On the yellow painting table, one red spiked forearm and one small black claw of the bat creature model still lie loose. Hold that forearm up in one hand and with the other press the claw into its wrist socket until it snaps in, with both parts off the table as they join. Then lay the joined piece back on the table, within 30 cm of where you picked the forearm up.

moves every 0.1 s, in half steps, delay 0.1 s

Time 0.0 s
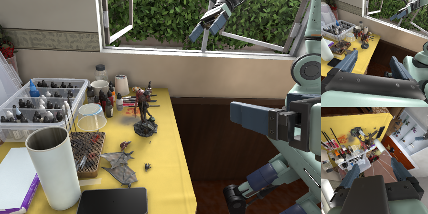C531 R535537436447553434550456425094e624476438 L539537318472539588595497532094e617483295

hold
R498502496502498500500 L487502509500496498500
R495506490504496500497 L467508522500488496494
R490512479508492499500 L437516543499478492500
R486516471510486501500 L410522559497468490497
R483522461514482501500 L391526572497460486500
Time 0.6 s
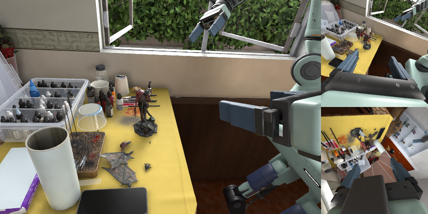C531 R534538434449554434552458426091e623476438 L533539322467540586592494538085e616483295

R479524455516480501496 L381528579497456484496
R478528449518478501500 L377530581497454484500
R476528450520478501500 L377530581497454484496
R476530448520478503500 L379534579497454486500
R476528448520478503495 L383538578495456486497
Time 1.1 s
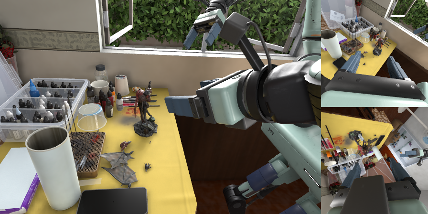C531 R530542426457561433561466429087e619477440 L513544335451545574579487560077e609485296

R476530448520476501500 L397554577493460488500
R476528448520476501500 L415574578489464489496
R476528450520476501500 L431594575487468491500
R476528450520478501495 L445610574483472491497
R476528450518478501500 L451618572483476491500
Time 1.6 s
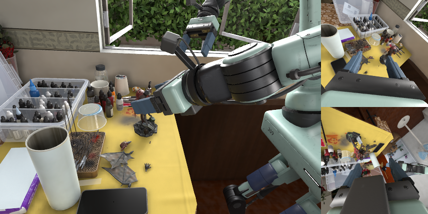C531 R525548415468571437573476436077e613478441 L492558352437554556558485580067e595490300

R476530450518478503500 L455622571481478491496
R476530450518478503500 L457624571481478493500
R476528450520476503496 L457622573481478493497
R477528452520478501500 L459622571481476493500
R477524454518480501500 L457620571483476491500
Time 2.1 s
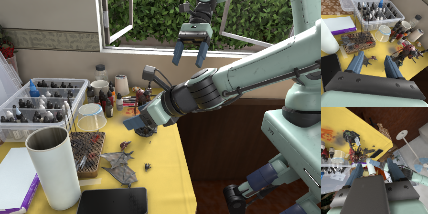C531 R520554405477578442583485446073e605481443 L483581366433563539544493589060e577502308

R481522461514482501500 L462612565483478493500
R484518469512486501500 L468594554485482493500
R490512479508490501500 L479566540
L487538521
hold
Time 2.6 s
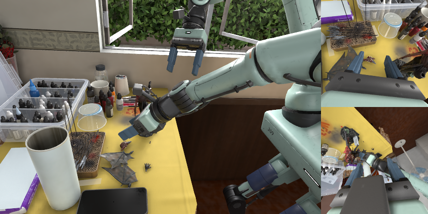C531 R517558399482583447588490454073e597484442 L477600377432569524533499594060e565516323

hold
hold
hold
L504514498500500500489
L506530494498498500482
L509546489
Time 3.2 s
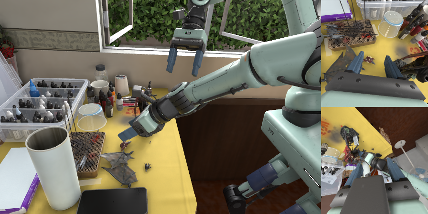C531 R517558398482583448588490454073e597484442 L477602378432569523532500595060e563518325

L507552489
L505548492
L504542496
L502530498
L500520500
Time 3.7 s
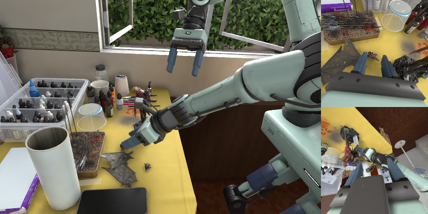C531 R517558398482583448588490454073e597484442 L478611376432570522531501595042e561523323

hold
L500506500
hold
hold
hold
L494500500500500500496
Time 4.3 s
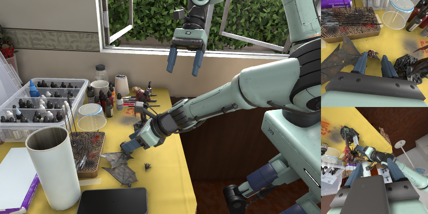C531 R517558398482583448588490454073e597484442 L478613376432569522531500595042e560525322

L488498501500500500492
L482498499
L480498501500500500497
L482498499
L482498499500500500496
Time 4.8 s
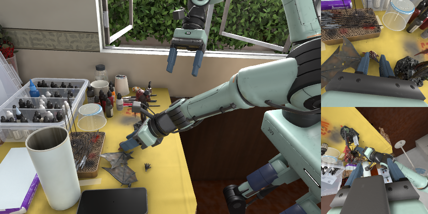C531 R517558398482583448588490454073e597484442 L476613376432570522532500595031e560526323

L482498499
L482500499
L486500501
L492500501
hold
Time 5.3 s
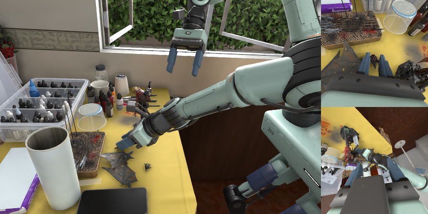C531 R517558398482583448588490454073e597484442 L472613376432570522532500595027e560527325

hold
hold
L500500500500500500514
hold
hold
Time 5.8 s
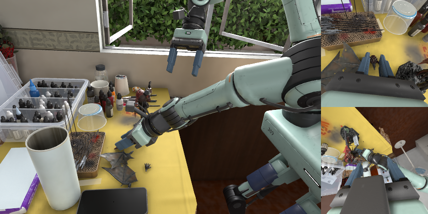C531 R517558398482583448588490454073e597484442 L472613376432570522532500595041e559527326

hold
L500500500500498500500
L500500498500496500500
L498500498500494500500
L498500500500494500500
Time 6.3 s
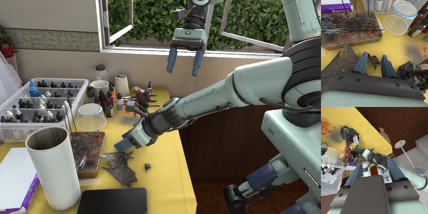C531 R517558398482583448588490454073e597484442 L472613376432570522530500595041e559527326

L498500500
hold
L500500500500498500500
L500500500
L500500500500500500460
L500500500500500500500
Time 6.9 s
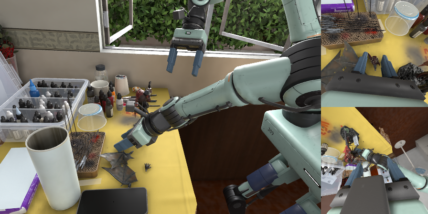C531 R517558398482583448588490454073e597484442 L472613376431570520528500596041e559527327

hold
hold
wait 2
L504484498
L512464497502498500500
L526434494506498498500e525438486
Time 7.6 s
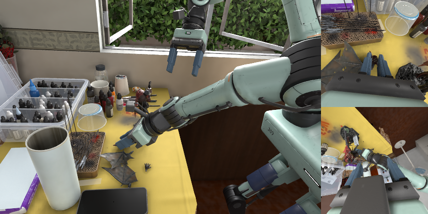C531 R517558398482583448588490454073e597484442 L472613376431570520528500596021e559527326

L541414489512496495500e538418475
L549408481518494493500
R500502498 L554418470525490490500
R495508492504496500500 L551438458533488488500
R491518485508492499496 L546458449539486487500
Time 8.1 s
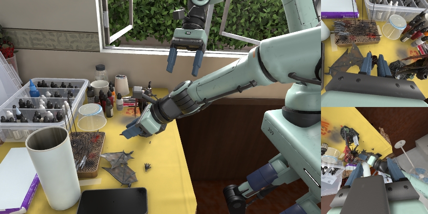C531 R517558398482583448588490454073e596484442 L479598373432570523525492597021e566513321

R486530471512486499500 L544472443543486485500
R481542461516482499497 L542478439545486485500
R477550454518478501500 L542480439545484485500
R474556450520476501500 L540480439545484485500
R472560446522474500500 L540480439545484485500
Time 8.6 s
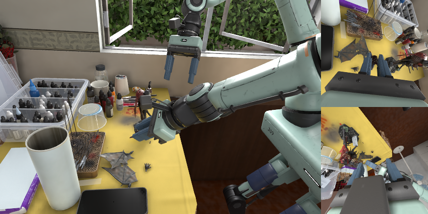C531 R514564393487587453592493462066e589487441 L488591362436568536513463592021e574508304

R470562444524474500495 L540478439545484485500
R470564444524474502500 L540478439545484485500
R470564444522474502500 L540478439545484485500
R472566444522472502500 L540478437545484485500
R470566444522472502495 L540478439545484485500
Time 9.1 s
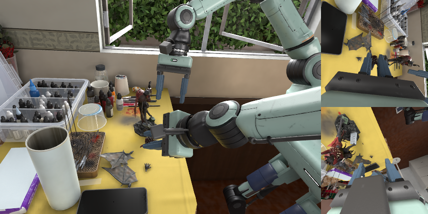C531 R508576382494594465598498478061e575495433 L495587350438561549498436577021e583510286

R470568444522472502500 L540476437545484487500
R470568444524474502497 L538476437545484487500
R470568444524474502500 L538476437545484487500
R470566444524474500500 L538476437545484485500
R468566446522474500500 L538476437545484485500e554494470
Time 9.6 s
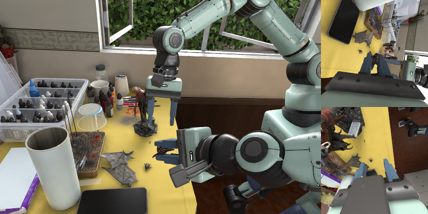C531 R503589371499598479600501496053e563505420 L503582338438551559483417554021e595512273

R470566446522474500495 L540476437545486485500
R470564448522474502500 L538478437545486485500
R472560450520476503500 L538478437543486487500
R477550458516480503500 L532480446539486487500
R482540467514484501500 L527484456531488490500
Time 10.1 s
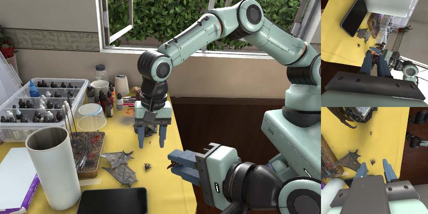C531 R496602361501600494599500514048e555520404 L510578325436539566470408524021e605510268

R488526479 L516488473
L509494485510496497500
hold
L500500498502500500500
L500500500
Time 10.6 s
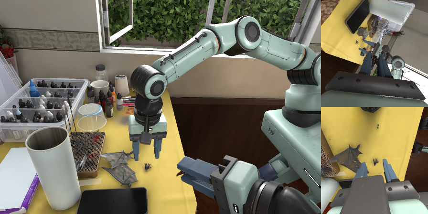C531 R494607357501600501598499521048e554528396 L514575319434532568465407510021e609509267

hold
R500502500500500500484
R502512500500498502500
R504524500498498502497
R504534500e495512510
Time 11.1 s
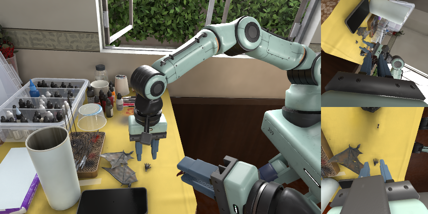C531 R494607357500600501598500521032e554528396 L514575319434532568465407509021e609509267

R502538500498498500500
R502536500
R502530500
R500522500
R500516500
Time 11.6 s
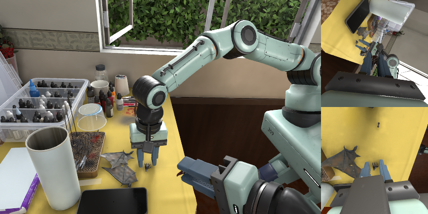C531 R495614357500600500597500522029e553531397 L514575319434532568465407509021e609509267

hold
hold
hold
R500504500500500500497
hold
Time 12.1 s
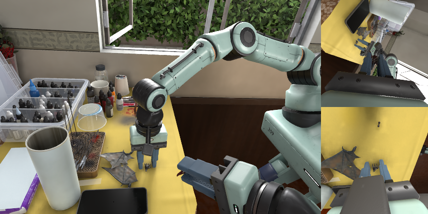C531 R495615357500600500597500523029e552531397 L514575319434532568465407509021e609509267

R500504500500500500497
hold
R500504500500500500497
hold
R500504500500500500497
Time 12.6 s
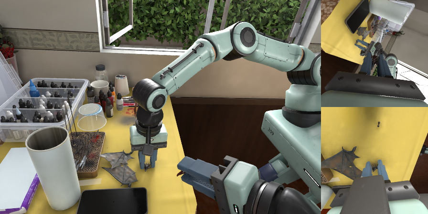C531 R495615357500600500597500522021e552531397 L514575319434532568465407509021e609509267

hold
R500504500500500500497
hold
R500504500500500500497
R500504500500500500497
R500502502500500500497
R500498502500500500497
R500496502500500500497
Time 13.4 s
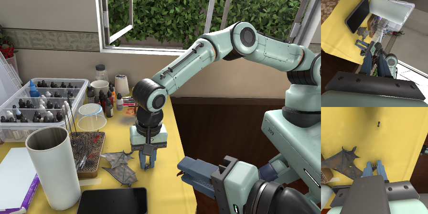C531 R495615357500600500597500522017e552531397 L514575319434532568465407509021e609509267

R500494502500500500497
R500494502500500500497
R500492500
R500492500500500500497
R500494500500500500497
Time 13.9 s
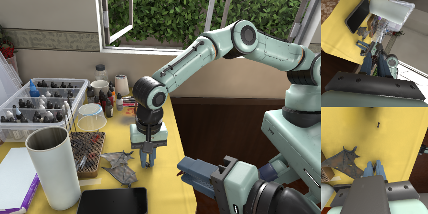C531 R495614357500600499597500522013e553530398 L514575319434532568465407509021e609509267

R498492498500500500497
R498492498500500500497
R500494498500500500497
R500496500
R500496500
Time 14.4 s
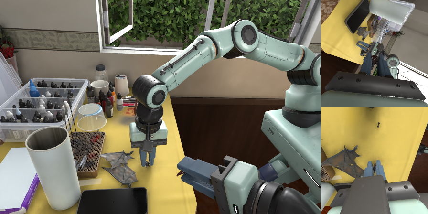C531 R495613357500600500597500522012e553530397 L514575319434532568465407509021e609509267

hold
R500498500
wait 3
R500498500500500500496
hold
R500496500
R500496500
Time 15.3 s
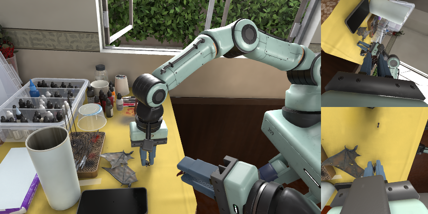C531 R495612357500600500597500522012e553530398 L514575319434532568465407509021e609509267

hold
hold
hold
R500500500500500500490
hold
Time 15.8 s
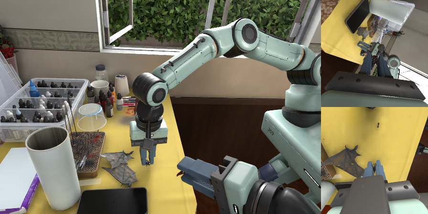C531 R495612357500600500597500522012e553529398 L514575319434532568465407509021e609509267

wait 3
R500486500498496504500 L496498506508498497500
R498472500498492506500 L493494513518496493500
R494454500495486512500 L487490521529494490500
R492444499493482515500 L482486527539494487500
R486440501491478519500 L480484529545492485500
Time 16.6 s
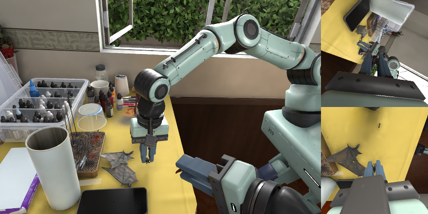C531 R494608357497600498597503526012e554526399 L513575321434529569462408502021e608511266

R482442501489476519500 L478482532549492484500e482546479
R478446504489476521500 L478480532549492482500e484548479
R476450504487474521500 L478480532549492482500e484552479
R476452504487474521500 L478482530549492482500e483552481
R476454504487474521500 L478482530549492484500e481552483
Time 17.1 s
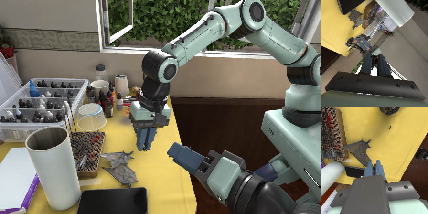C531 R491597357485598490590518540012e557516405 L509571327432514572453417472021e605519263

R476454504490474523500 L478482530551492484500
R476456502490474523500 L478482530551490484500
R474454504490474523500 L478482530551490482500
R474454504489474521500 L478482530549492482500
R476454504487476521500 L478482530549492482500
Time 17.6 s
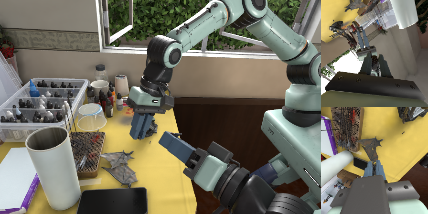C531 R486588358473594479578534553012e559511413 L504568333429497570447437443021e601529260

R476454502487476521500 L476482528549492482500
R476454502487474521500 L476482528549492484500
R476452504490474523500 L478484528549492484500
R476452504490474523500 L478484528549492484500
R478452504488474523500 L478484528549492482500
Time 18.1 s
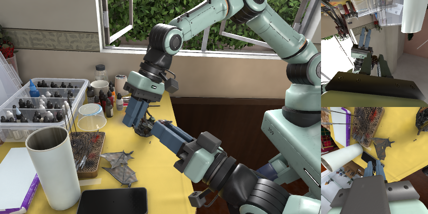C531 R482580358465588468564547561012e561508420 L500564338425485564445462426021e596540260

R478452504487474521500 L478484528549492482500
R478454504487474521500 L476486526549490482500
R478452502489474521500 L476486526549490482500
R478452502490476523500e497518540 L476486526549490482500
R478452502490476523500e497522538 L478486526549492482500
